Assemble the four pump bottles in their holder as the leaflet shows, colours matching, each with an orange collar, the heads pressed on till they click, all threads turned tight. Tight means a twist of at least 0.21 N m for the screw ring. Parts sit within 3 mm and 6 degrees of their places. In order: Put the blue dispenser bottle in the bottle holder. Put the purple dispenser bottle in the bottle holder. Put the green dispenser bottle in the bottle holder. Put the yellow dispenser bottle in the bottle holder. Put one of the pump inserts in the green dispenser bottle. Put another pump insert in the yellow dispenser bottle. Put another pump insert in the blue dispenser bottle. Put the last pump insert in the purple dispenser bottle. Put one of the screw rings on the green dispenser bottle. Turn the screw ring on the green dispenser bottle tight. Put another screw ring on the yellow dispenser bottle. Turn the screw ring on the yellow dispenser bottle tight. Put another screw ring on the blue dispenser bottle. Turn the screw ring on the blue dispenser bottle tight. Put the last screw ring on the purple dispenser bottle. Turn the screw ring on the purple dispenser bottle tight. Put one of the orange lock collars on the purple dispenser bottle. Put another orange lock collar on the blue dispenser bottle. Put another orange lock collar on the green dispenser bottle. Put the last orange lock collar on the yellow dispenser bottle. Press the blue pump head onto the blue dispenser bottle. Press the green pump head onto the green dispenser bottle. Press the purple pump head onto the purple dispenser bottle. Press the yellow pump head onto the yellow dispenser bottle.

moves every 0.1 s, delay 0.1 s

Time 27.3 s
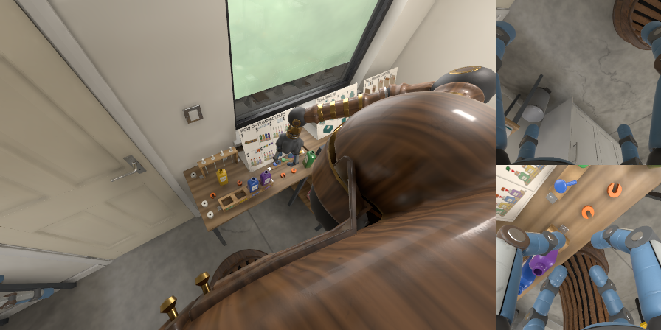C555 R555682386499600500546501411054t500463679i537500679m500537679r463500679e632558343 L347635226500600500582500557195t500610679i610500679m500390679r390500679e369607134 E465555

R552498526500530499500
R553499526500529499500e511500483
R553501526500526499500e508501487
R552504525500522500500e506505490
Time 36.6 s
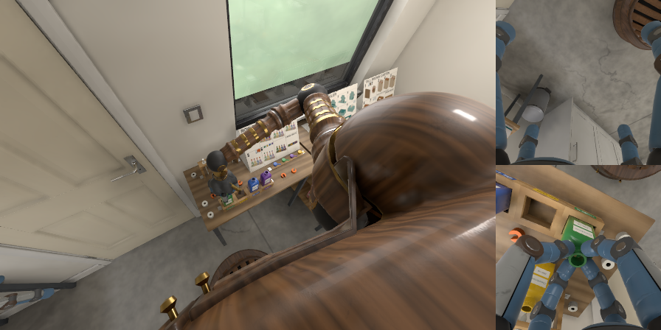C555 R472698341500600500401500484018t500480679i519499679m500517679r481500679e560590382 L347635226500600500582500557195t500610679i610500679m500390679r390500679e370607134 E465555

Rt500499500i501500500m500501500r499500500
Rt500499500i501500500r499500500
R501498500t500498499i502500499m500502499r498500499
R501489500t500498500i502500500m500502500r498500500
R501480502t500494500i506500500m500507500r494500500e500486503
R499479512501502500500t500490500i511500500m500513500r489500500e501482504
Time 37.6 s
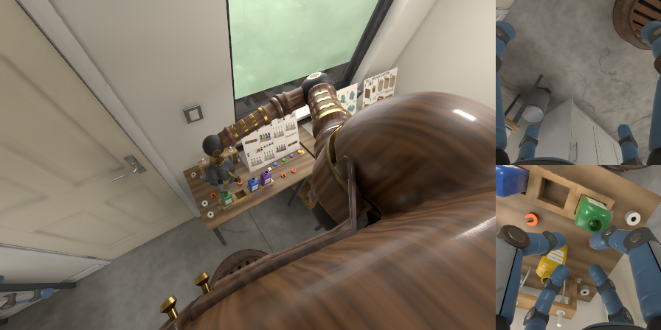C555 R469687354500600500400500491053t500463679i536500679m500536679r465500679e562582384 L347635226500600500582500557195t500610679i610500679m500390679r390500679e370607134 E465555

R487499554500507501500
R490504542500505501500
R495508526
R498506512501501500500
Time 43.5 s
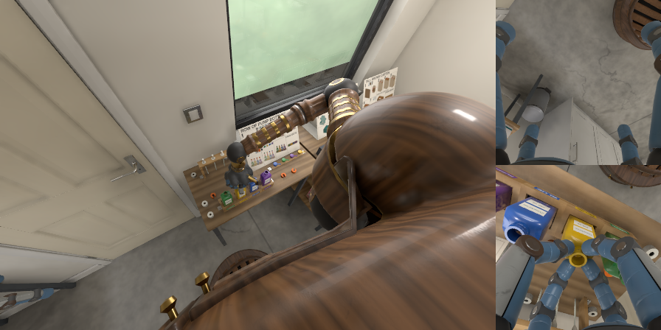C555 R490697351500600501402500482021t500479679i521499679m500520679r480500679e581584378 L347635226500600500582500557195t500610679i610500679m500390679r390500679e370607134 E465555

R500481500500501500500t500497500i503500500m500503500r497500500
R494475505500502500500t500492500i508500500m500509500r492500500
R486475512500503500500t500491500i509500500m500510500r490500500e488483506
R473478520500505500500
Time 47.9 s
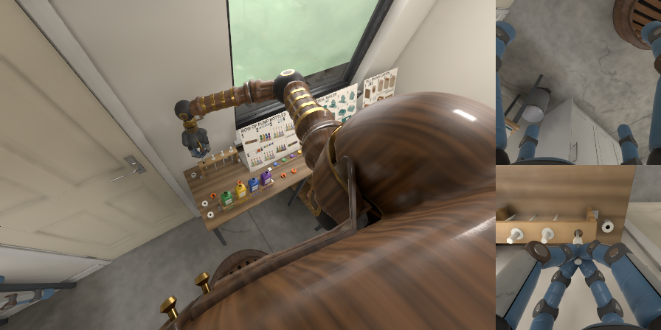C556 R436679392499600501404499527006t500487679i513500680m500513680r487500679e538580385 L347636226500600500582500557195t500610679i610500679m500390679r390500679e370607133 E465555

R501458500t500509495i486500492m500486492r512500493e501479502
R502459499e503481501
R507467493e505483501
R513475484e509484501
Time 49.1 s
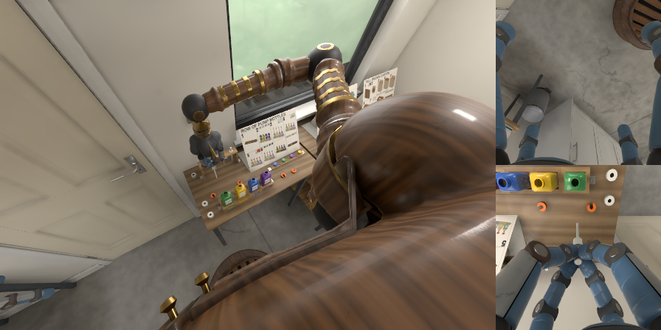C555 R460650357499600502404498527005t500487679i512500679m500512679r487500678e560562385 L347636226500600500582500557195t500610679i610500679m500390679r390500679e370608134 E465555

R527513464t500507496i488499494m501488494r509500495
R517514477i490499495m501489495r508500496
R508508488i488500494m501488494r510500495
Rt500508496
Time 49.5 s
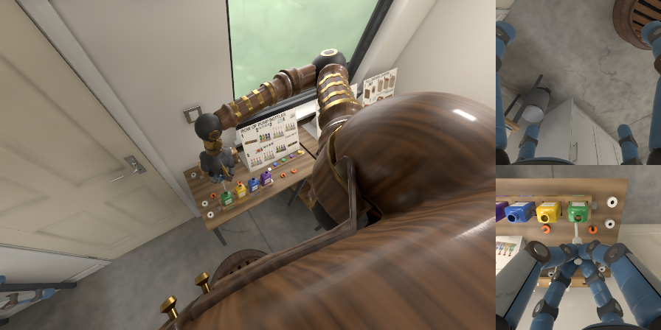C555 R472656341499600501404499527006t500487679i513500680m500512680r487500679e564565385 L347636226500600500582500557195t500610679i610500679m500390679r390500679e370608134 E465555

Ri488500493m501488493
hold
R502500500
R502502500498500501500
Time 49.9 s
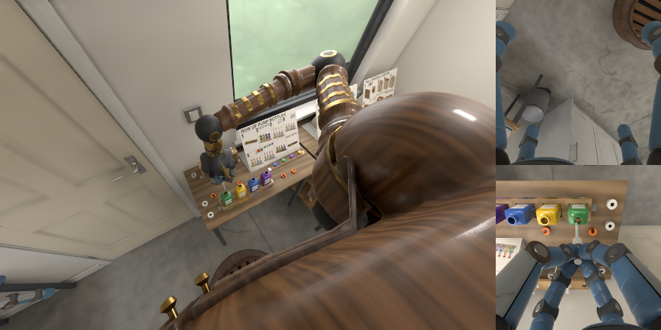C555 R472656341500600501404500527006t500487679i513500680m500512680r487500679e565566384 L347636226500600500582500557195t500610679i610500679m500390679r390500679e370608134 E465555

R502505500496500502500
R502508500
R502512500499500501500
R502521500
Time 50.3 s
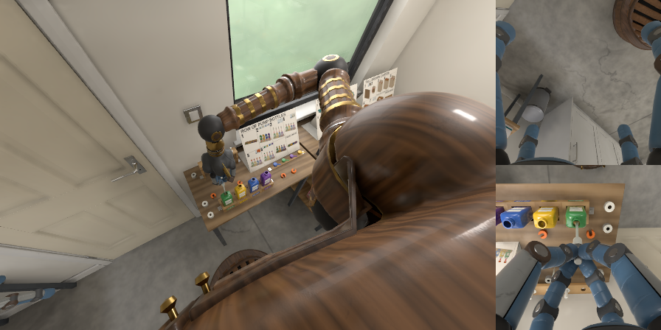C555 R472659340498600497404499526006t500487679i513500680m500512680r487500679e567569384 L347636226500600500582500557195t500610679i610500679m500390679r390500679e370608134 E465555

R501529500
R501536499e496522499
R502539499t500509495i487500492m501487492r511499493e496521499
R502535500
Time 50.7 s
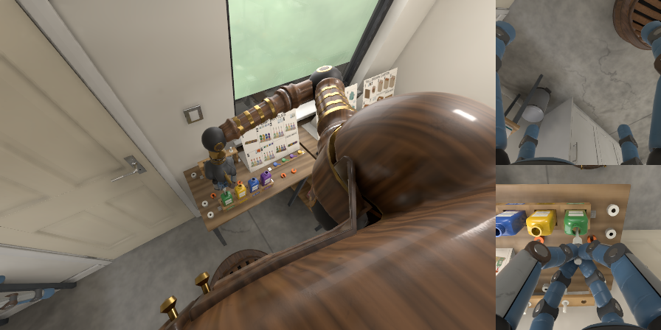C555 R472673340498600496404499526006t500487679i513500680m500512680r487500679e567576384 L347636226500600500582500557195t500610679i610500679m500390679r390500679e370607134 E465555

R501529500
R502526500m501487493r511500494
R502523499
R502518499
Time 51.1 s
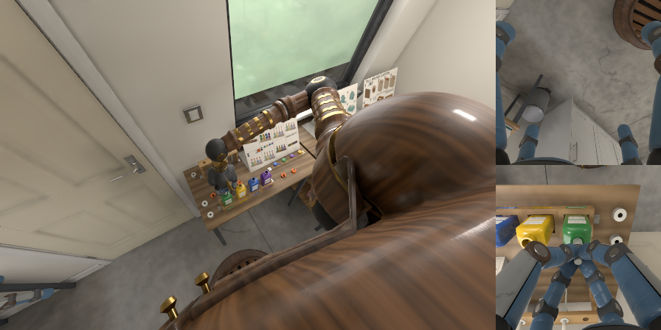C555 R472684341498600497404499526005t500487679i512500679m500512679r487500678e566585382 L347635226500600500582500557195t500610679i610500679m500390679r390500679e370607134 E465555

R501512499
R501506500
hold
hold
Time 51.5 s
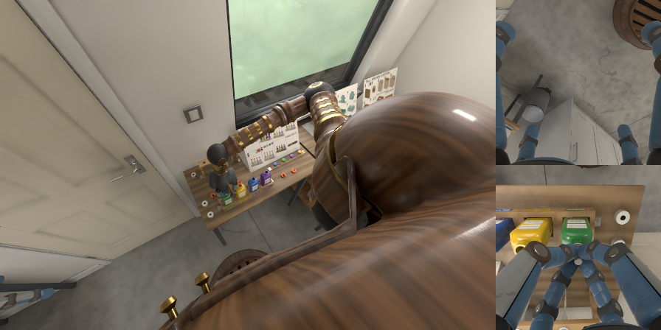C555 R472690341498600497404499526005t500487679i513500679m500512679r487500678e565589382 L347635226500600500582500557195t500610679i610500679m500390679r390500679e370607134 E465555

hold
Rt500505498i493500497m501493497r506500497
Rt500499500i499500500m500499500r501500500
R502500500500499500500i501500500m500501500r499500500
R502498500t500498499i501500499m500501499r498500499
R501491500i502500499m500502499r498500499
R501482501t500497500i503500500m500503500r497500500e500486503
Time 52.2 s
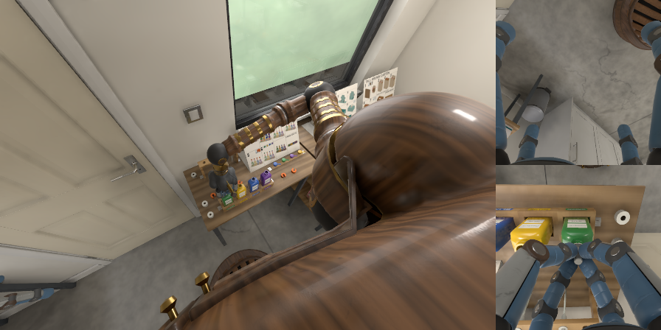C555 R472690341498600497403499526009t500485679i514500680m500514680r485500679e565588382 L347635226500600500582500557195t500610679i610500679m500390679r390500679e370607134 E465555

R500479508t500492501i509500500m500510500r492500501
R498480518t500487501i513500500m500514500r487500501
R496483533t500487500i514500500m500515500r486500501
R495487545501500500500i510500500m500510500r490500500
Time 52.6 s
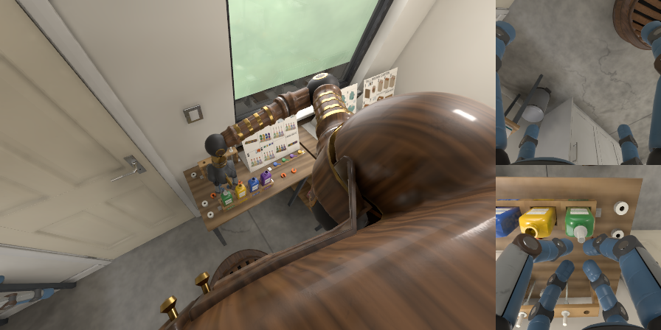C555 R471681346498600497403499525031t500474679i524500679m500525679r476500679e566582383 L347635226500600500582500557195t500610679i610500679m500390679r390500679e370607134 E465555

R494491553e501486501
R493493555501500500500e499486502
R493496556e494490502
R492498555502500500500
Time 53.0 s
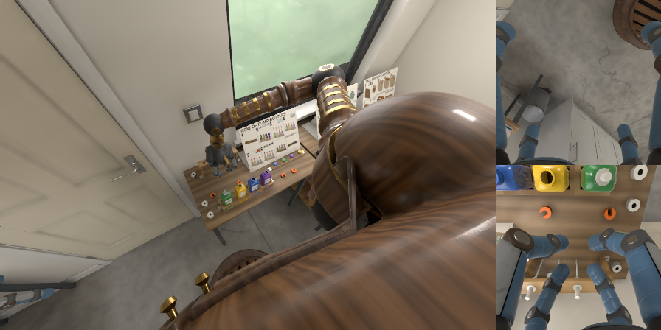C555 R468677366498600498403499525044t500468679i532500679m500532679r468500679e568575383 L347635226500600500582500557195t500610679i610500679m500390679r390500679e370607134 E465555

R492500555
R493503554502500499500
R494506552e485504502
R494509547e484505502
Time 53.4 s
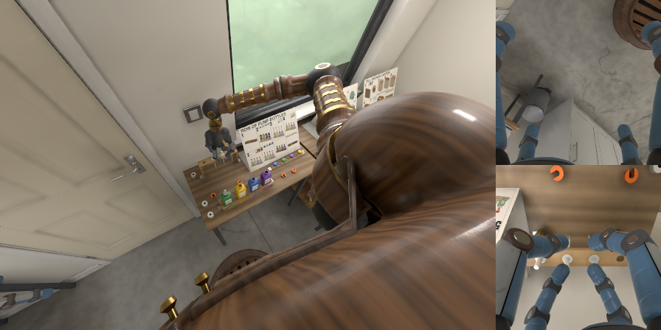C555 R464678394500600499403500525044t500468679i532500679m500532679r468500679e564575384 L347635226500600500582500557195t500610679i610500679m500390679r390500679e370607133 E465555

R496512534e488507501
R498514519
R500508508
hold
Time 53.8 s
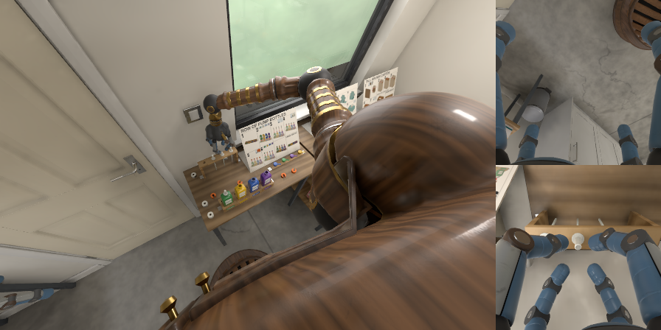C556 R463683407500600499403500525044t500468679i532500679m500532679r468500679e559578384 L347635226500600500582500557195t500610679i610500679m500390679r390500679e370607133 E465555

R501500499
hold
R501501499501499500500t500503500i497500500m500497500r502500500
R501507499t500505500i495500500m500494500r504500500
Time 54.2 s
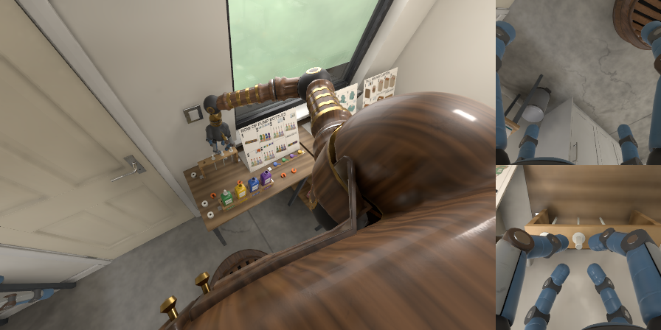C555 R462683407500600500403500525044t500468679i532500679m500532679r468500679e559578384 L347635226500600500582500557195t500610679i610500679m500390679r390500679e370607133 E465555

R501514499t500505500i495500500r504500500
R501517499t500505500i495500500m500494500r505500500
R501517500t500505500i495500500m500494500r505500500
R501514500t500505500i494500500m500494500r505500500e496507499
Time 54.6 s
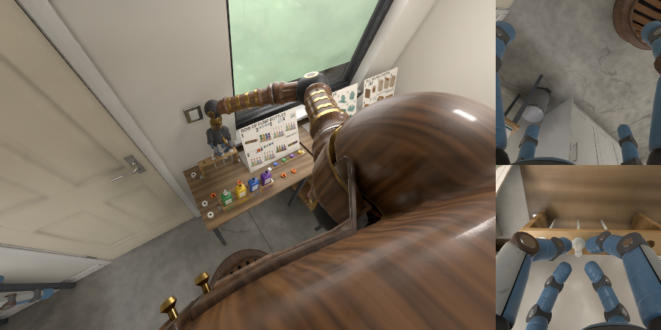C556 R462689407500600500403500524030t500475679i526500679m500525679r473500679e558582384 L347635226500600500582500557195t500610679i610500679m500390679r390500679e370607133 E465555

R501510499t500506500i494500500m500494500r505500500e495503500
R501504499t500506500i494500500m500494500r505500500e497502500
Rt500506500i494500500m500494500r505500500
Rt500506499i494500499m500493499r505500500
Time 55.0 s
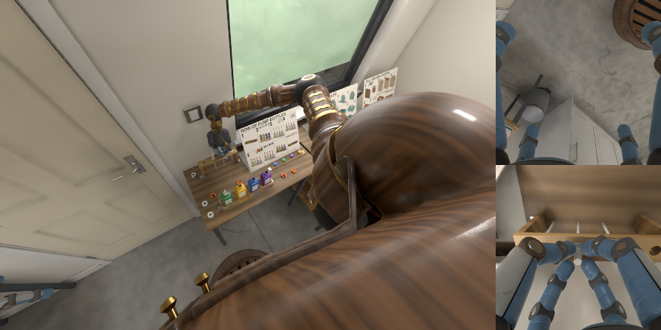C556 R462693407500600500403500524016t500482679i519500680m500518680r479500679e557584384 L347635226500600500582500557195t500610679i610500679m500390679r390500679e370607133 E465555

Rt500506500i494500499m500493499r505500500
Rt500505500i494500500m500494500r506500500
Rt500500499i495500500m500499499r506500500
Rt500499499i500500499r506500500
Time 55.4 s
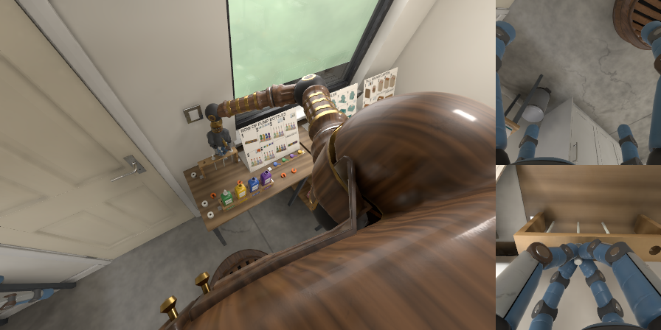C555 R462693407500600501403500525007t500487680i513500680m500514681r485500680e557584384 L347635226500600500582500557195t500610679i610500679m500390679r390500679e370607133 E465555

Rt500504498i496500498m500494497r503500498
Rt500508497i492500495m500489495r506500495
Rt500509496i488500494m500487494r508500494
hold
Ri490500495r509500495
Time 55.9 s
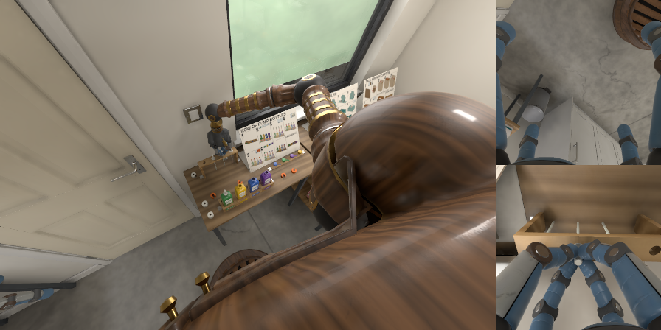C556 R462693407500600500403500525006t500487679i513500679m500513680r486500679e557584384 L347635226500600500582500557195t500610679i610500679m500390679r390500679e370607133 E465555

R502497500
R502486500t500508496
R501473500
R501463499i489500494r510500495e504481502
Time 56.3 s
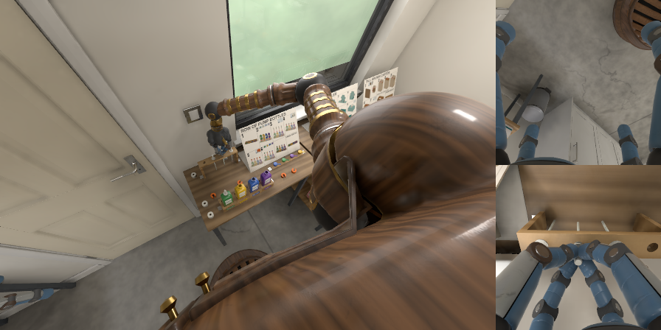C556 R462689407500600501403500525006t500488679i512500679m500513680r486500679e558582384 L347635226500600500582500557195t500610679i610500679m500390679r390500679e370607133 E465555

R501459499t500509496m500487493r511500494e504477502
R501456500t500510495i487500493m500486492r512500493e503474502
R501457500500500500500m500485492e504476501
R501458500e502477501
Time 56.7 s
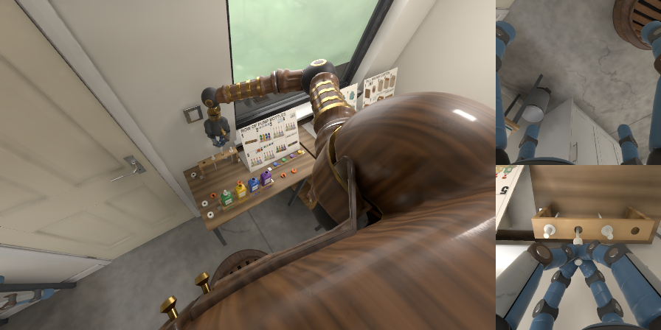C556 R462671407499600501403499524005t500488680i512500679m500513680r486500679e560573385 L347635226500600500582500557195t500610679i610500679m500390679r390500679e370607133 E465555

R502461498m501485492e502479501
R505467492e506484499
R510473483e510484498
R519482467e518487496
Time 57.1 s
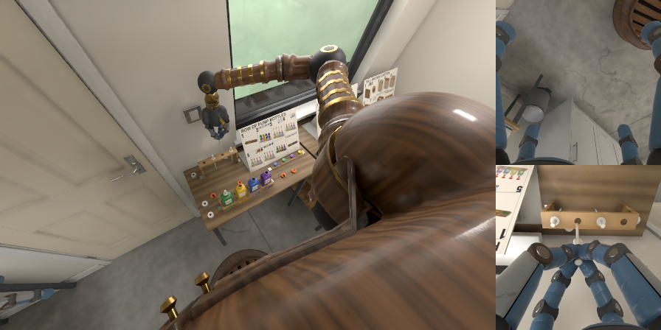C556 R463656404499600501403499525005t500488680i512500679m500513680r487500679e564563384 L347636226500600500582500557195t500610679i610500679m500390679r390500679e370607133 E465555

R525485454e524488494
R529490446e526491493
R530494444e526492492
R531498443e525496492
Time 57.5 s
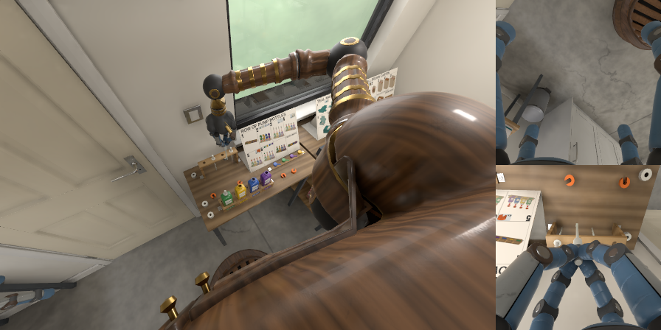C555 R473651384499600502403499524005t500488680i512500679m500513680r487500679e574558382 L347636226500600500582500557195t500610679i610500679m500390679r390500679e370608133 E465555

R531502443e522499492
R529504445e518500493
R527509448e515504495
R521512461
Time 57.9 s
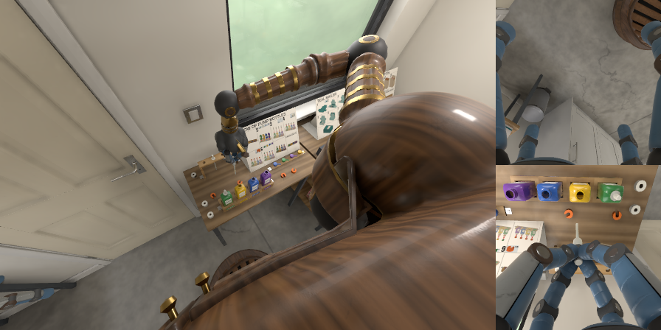C555 R486651360499600502403499525005t500488680i512500679m500513680r487500679e585555378 L347635226500600500582500557195t500610679i610500679m500390679r390500679e370607134 E465555

R514514475
R507510487
hold
hold
